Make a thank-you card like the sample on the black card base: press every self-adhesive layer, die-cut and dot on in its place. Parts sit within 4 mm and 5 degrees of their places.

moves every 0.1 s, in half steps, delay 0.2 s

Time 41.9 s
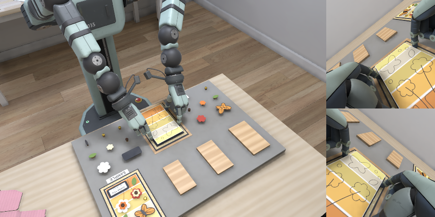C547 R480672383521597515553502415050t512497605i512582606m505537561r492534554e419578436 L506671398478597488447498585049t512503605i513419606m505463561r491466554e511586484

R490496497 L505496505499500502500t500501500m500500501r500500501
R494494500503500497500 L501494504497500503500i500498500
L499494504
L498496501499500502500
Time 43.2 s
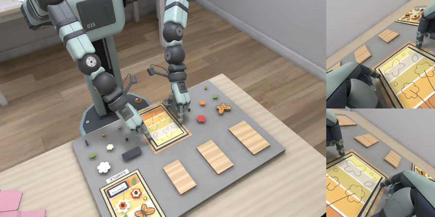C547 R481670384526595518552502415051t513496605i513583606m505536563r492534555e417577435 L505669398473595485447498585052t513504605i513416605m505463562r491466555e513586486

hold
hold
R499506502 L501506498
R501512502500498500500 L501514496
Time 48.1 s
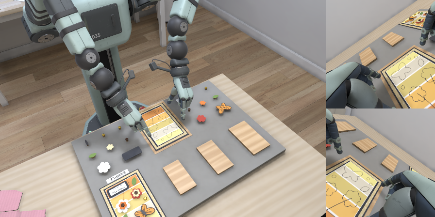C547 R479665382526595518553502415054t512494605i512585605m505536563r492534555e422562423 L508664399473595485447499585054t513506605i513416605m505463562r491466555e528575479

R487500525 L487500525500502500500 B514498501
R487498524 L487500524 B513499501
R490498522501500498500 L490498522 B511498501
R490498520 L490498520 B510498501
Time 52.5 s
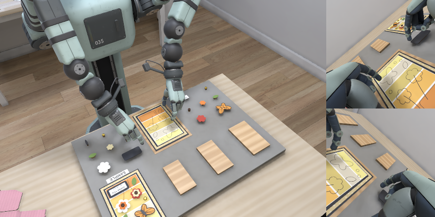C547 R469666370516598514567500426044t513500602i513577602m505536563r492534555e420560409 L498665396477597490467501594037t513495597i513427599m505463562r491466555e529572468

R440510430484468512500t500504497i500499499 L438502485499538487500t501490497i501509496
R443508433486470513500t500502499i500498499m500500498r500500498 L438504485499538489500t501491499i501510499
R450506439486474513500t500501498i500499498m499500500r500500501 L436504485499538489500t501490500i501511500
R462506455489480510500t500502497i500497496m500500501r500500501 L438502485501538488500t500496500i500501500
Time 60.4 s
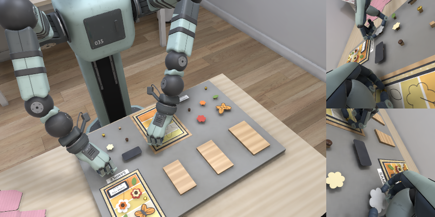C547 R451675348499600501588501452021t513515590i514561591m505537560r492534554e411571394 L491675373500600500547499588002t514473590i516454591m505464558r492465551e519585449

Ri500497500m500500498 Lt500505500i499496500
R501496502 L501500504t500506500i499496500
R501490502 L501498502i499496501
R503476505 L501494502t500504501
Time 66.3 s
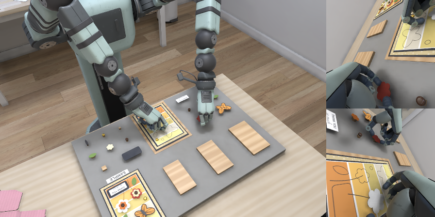C547 R487675388499600501590502457034t512506592i513570591m505536562r492534555e431566411 L530674394500600501497499600015t514481590i514444591m505464558r492465551e537579471

R493500504t501499500 L489472501e499490510
R495492503501502498500t501500500 L489486501t500498499i500503499
R496476501499506498500 L470494504t500498499
R490462499499512498500t500503499 L441494505
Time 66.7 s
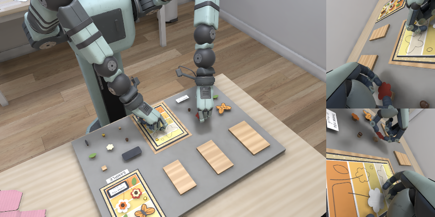C547 R486675388498600501590502457035t513505592i513570591m505536562r492534555e430565412 L529669394500600501497499600014t514480591i514444592m505464558r492465551e536577473

R470462496500518500500t499503499 L411496507500500500500
R447472490500522500500t499504499i500498500 L398500508
R424486484500528500500t500506499i500495500 L397504506
R406498479500532500500t501509499i501492500 L405506506
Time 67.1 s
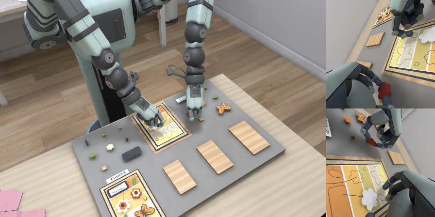C547 R482668388499600501585501448032t513508591i513570591m505536562r492534555e426559416 L515669395500600501497499600014t514480591i514444592m505464558r492465551e530573469

R397502476500536500500t501511500i501490500 L426506505
R395502476500536500500t501511500i501489500 L451502504
R398502479500534500500i501495500 L476500504
R408502481500532500500i501496500
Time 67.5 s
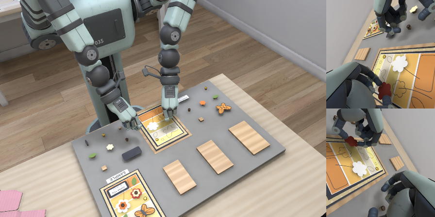C547 R463668383500600501570501429018t513518590i514560592m505536562r492534555e418555415 L498670396500600501497499600013t514480591i514444592m505464558r492465551e522571462

R429502485499524502500t500499500i500499500 L498500501
R453502490499516502500t499494500i500495499m500500499r500500499
R476500496t500497500i500499500m500500501r500500501
R492500500500504500500t501502500m500500501r500500501
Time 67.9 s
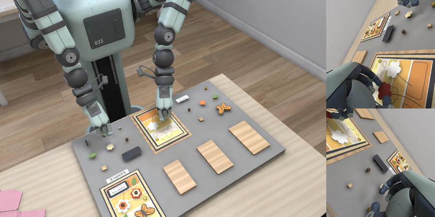C547 R446668379500600501554501416010t514523591i515555592m505536562r492534555e413554414 L496670396500600501497499600013t514480591i514444592m505464558r492465551e522571461

Rt500502500i500499500m500500501r500501500
Rt500502499i500497499m500500498r500500498
Rt500502500i499500500m500501500r500500499
Rt500502500i500499500 L499498502
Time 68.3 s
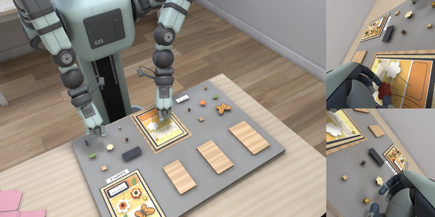C547 R444668378500600501552501414010t514522591i515554591m505536562r492534555e413554414 L496670396500600501497499600013t514480591i514444592m505464558r492465551e522571461

Ri500501500m500500501r500500501 L501498502
Ri500501500
R499498502
hold
hold
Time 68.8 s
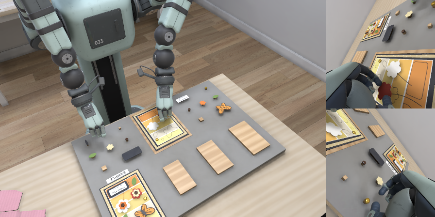C547 R444668378500600501552501414008t514524590i515554591m505536562r492534555e413554414 L496670396500600501497499600013t514480591i514444592m505464558r492465551e522571461

hold
R503512503 L499508502
R505524503 L499518502500502500500
R505526503 L500522500
R503520503t500501500i500499500 L500518500
R499512502t500505500i500495500 L498512501
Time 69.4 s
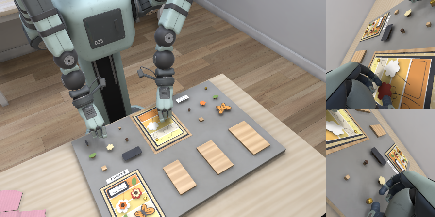C547 R444672379500600501552501414008t514524590i515554591m505536562r492534555e416556412 L496672396500600501498499600013t514480591i514444592m505464558r492465551e523573460

R498506501 L497506503
Ri501495500 L498504501
Rt501497500i501495500 L499504502
Ri500495500 L499506502
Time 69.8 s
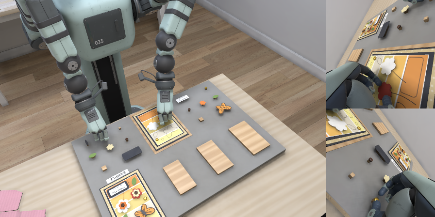C547 R445674379500600501552501414003t514528590i515550592m505536562r492534555e417558410 L496674396500600501498499600013t514480591i514444592m505464558r492465551e523574459

Rt500497500i500495500
Lt500501500i500499500m500500501r500500501
Rt500503499i501498498m500500499r500500499 Lt498505500i499494500m500500503r500501503
Rm500500498r500500498 L499506504t499507500i499489500m500500504r500501504
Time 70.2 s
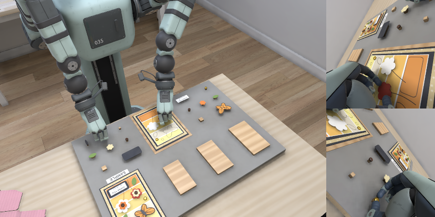C547 R445674379500600501552501414003t515525591i516546592m505536562r492534555e417558410 L496675396500600501498499600014t514480590i514444591m505464558r492465551e523574459

Rt500503499i500498498m500500497r500500497 Lt499508501i499489501m500500504
Ri500498499 Lt499508501i499491501
Rm500500498r500500498 Lt499506501i499492502
Rm500501498r500501498 Li499494501
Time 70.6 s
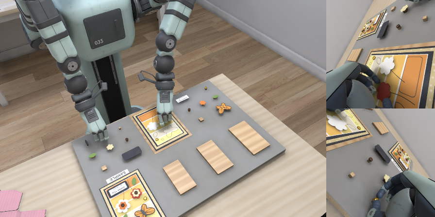C547 R445674379500600501552501414001t515527590i516545591m505536560r492534553e417558410 L496675396500600501498499600023t513486590i514436590m505464562r492466555e523574459

Rt500502499i500497499 Lt501503500
Li499497501
Lt501499500i500501501m500500499
L501504504t500498500i500503500m500500498r500500498
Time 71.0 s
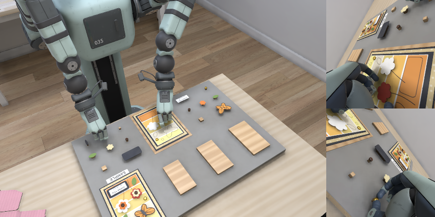C547 R445674379500600501552501414002t515527590i516545591m505537558r492535551e417558410 L496675396500600501498499600030t512489591i513431591m505464563r492466555e523574459

Li500504500m500500497
R499496502 Lt500498500m500500497r500500497
R501490502 L499502504t500497500i500503500
R508476500 Lm500500498r500499498
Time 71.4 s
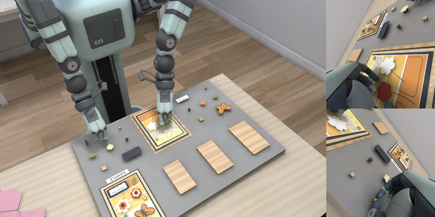C547 R445674379500600501552501414002t515527590i516545591m505537557r492535551e417558410 L496675396500600501498499600028t513488591i513433591m505464560r492466554e523574459

R521466499t500503499 L499500504t500499500
R546472498 L499496504i500500501
R571486496 L499488502m500500501r500500501
R595498492 L503472503500496500500t501502500i500498500m500500504r500501504
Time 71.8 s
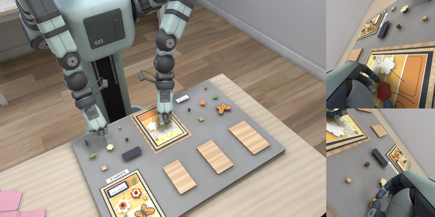C547 R448669378500600501552501414001t515527590i516544591m505537557r492535551e417555415 L496675396500600501498499600025t512486591i513435591m505464558r492465551e523574459

R608502490e554530506 L509462506500490500500
R612504491e544536489 L527464515498486499500t500501500i500499500m500500503
R610502490e536542474 L547476525500484500500t500498500i500502500
R608502490498500499500e532546467 L571488536500480500500t500495500i500506500
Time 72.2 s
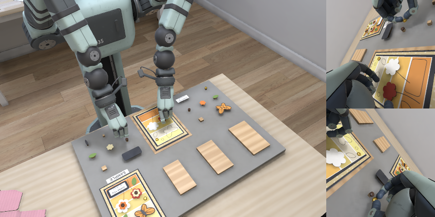C547 R468669376499600501552502415001t514527590i516544591m505537557r492535551e428560417 L498669397500600501494499600027t513488591i513433591m505464562r492466555e522569464

R600504490e532548471 L587498546500474500500t501491500i501509500
R576502493e527542476 L596500551500472500500t501491500i500505500
R549500496e516532479 L598500551500472500500i501505500e547512562
R521498497 L596500551500472500500t500504500i500501500
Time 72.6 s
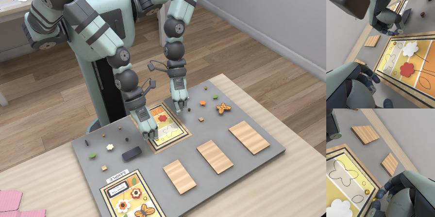C547 R490670374499600501552501415001t514527590i516544591m505537557r492535551e434569412 L513667405500600501478499597018t514482591i514440591m505464562r492466555e530568475

L594502550501474498500t499505499i500502499m500500498r500500498
L590500549501474498500t500502500i500502501m500499500r500500501
L583500545500476500500t500497500i500502501m500500501r500500501
L563500534500482500500t501496500m500500501r500500501
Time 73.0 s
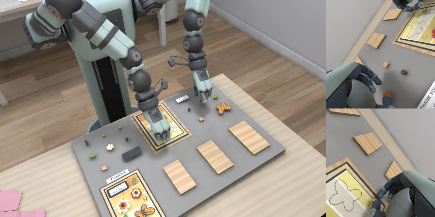C547 R495670374499600501552501415001t514527590i516544591m505537557r492535551e435571410 L534668416500600501459499591017t514482590i514443591m505464561r492466554e538571488

L544500522501488498500t500499500i500501500
L520498511501492498500t500498499i500503498m500500498r500500498
Lt500498500i500500499m499500500r500500499
Li500499500m500500501r500500501
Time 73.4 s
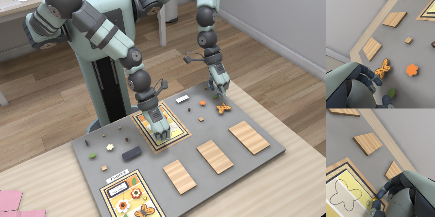C547 R495670374499600501552501415001t514527590i516544591m505537557r492535551e435571410 L547669422499600501448499586013t514479590i514444592m505464562r492466556e541572495

L498498499m500500501r500500501
R499500502 L498502499
R498510501 L495512497
R496520499 L491524495500502500500
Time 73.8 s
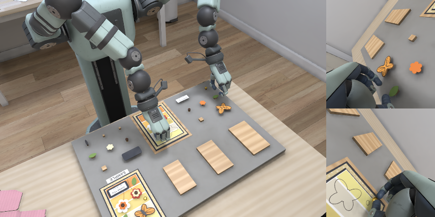C547 R495670374499600501552501415001t514527590i516544591m505537557r492535551e435571410 L547668422499600501447499585011t514477590i514444591m505464562r492466555e541572494

R494524498 L491526495
R496520499 L495520497t500498500i500502500
R496512501 L496510499t500495500i500505500
R498508501 L496504501
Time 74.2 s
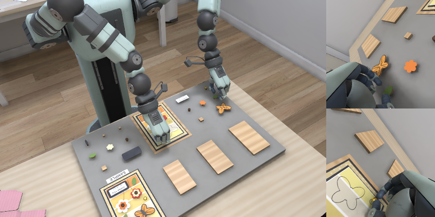C547 R495674373499600501552501415001t514527590i516544591m505537557r492535551e437574409 L546673422499600501448499586011t514477590i514444592m505464562r492466555e542575491

R498506501 L498502501t501498500i501505500
Lt501502500i501505500
R498506501 Li501505500
Rt500502500i500498500 Li500505500
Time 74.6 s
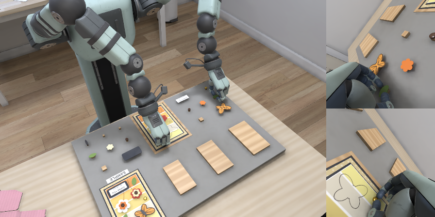C547 R495675373500600501552501415001t514527590i516544591m505537557r492535551e437575409 L546674422499600501448499586005t514474590i515449592m505464562r492466555e542575491

Rt500501500i500499500 Lt500499499i500501499
R495506503t500500501i500501500 Lt500497499i500501498m500500498r500500498
R495504505t500499500 Lt500496499i501502498m500500497
R494504507i500502500 L498498501r500500497
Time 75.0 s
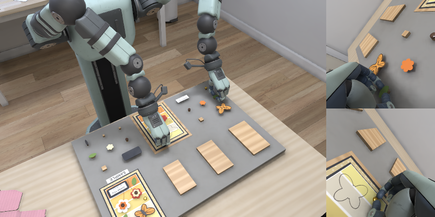C547 R495676373500600501552501415001t514527590i516545591m505537557r492535551e437575409 L546675421499600501448499586005t515475590i515452591m505464562r492466555e542575490

Rt500498500 Lt500498500m500500497
Rt500496500i499503501 Li500502500r500499498
R497500505t500496500i499504501 L498496501
R497498503t500496500i499504501 L498492501500498500500
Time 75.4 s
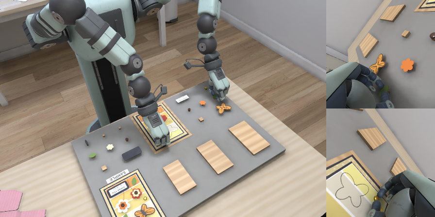C547 R495676374500600501552501415005t514525590i516547590m505537557r492535551e437574409 L546674421499600501448499586004t515474590i516453591m505463558r492466552e542575491

R498494501 L496482501500494500500t500498499i500503499r500500499
R496486501500498500500t500501500 L488472497500486500500t500497499
R492474500500494500500i500502500m500500501r500500501 L471472492500478500500
R486464498500488500500t500503500i499502500m500499503r500499503 L452476487500470500500e460472442
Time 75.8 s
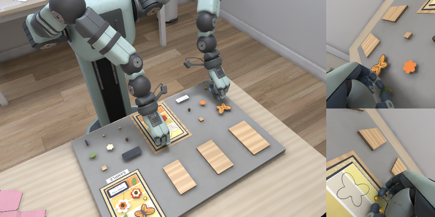C547 R495675374499600501553501415010t514522590i515551591m505537557r492535551e437573409 L545671421499600501444499583003t515474590i516453591m505464558r492465551e540573490

R469468494500484500500t501503500i500502500 L438488483501466498500
R446478492501480498500t500499501i499504501m500500502r500499503 L430498481501464498500
R423490488501474498500t499495501i499507500m500500502 L427502480500462500500
R407498483500470500500t499495501m500500502 L426502482499460502500
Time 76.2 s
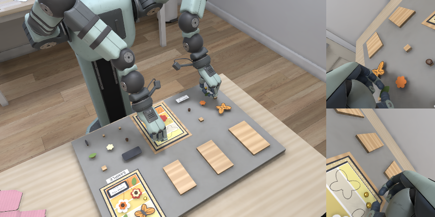C547 R488669373499600501562501421008t515525590i515553592m505536560r492534554e428567408 L534668418500600501426499568003t515473590i516453592m505464558r492465551e529567475

R399502483500466500500r500500501 L429502481500460500500
R399504483500466500500 L429502481500460500500
R403504482500468500500 L429502481500462500500
R413502485500472500500 L429502481500462500500
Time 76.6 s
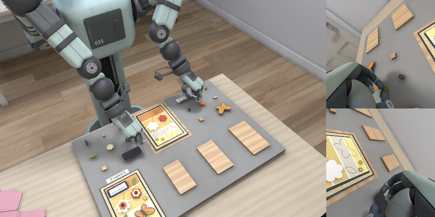C547 R468669369500600501578500438015t514520591i514559591m505536562r492534555e409563399 L519669414500600501410499544003t515473590i516453592m505464558r492465551e511566458

R434502491500478500500 L430502481500462500500
R456500494499484502500 L432502482500462500500
R480500499 L436502483499464502500
R493500502 L442502484499468502500
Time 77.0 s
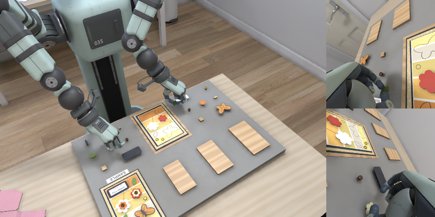C547 R454669366500600501588500452016t514520591i514559591m505536562r492534555e394564396 L504669409500600501402500517003t515473590i515453592m505464558r492465551e495570448

L457502491500476500500
R501498502500500500500 L471500494500484500500
L486498498500492500500
hold
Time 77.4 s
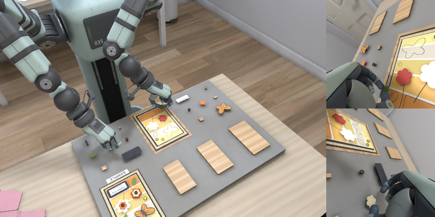C547 R453669366500600501588501452016t514520591i514559591m505536562r492534555e393564395 L494669406499600501400499499003t515473590i516453592m505464558r492465551e486574443

L501500502
hold
hold
hold
hold
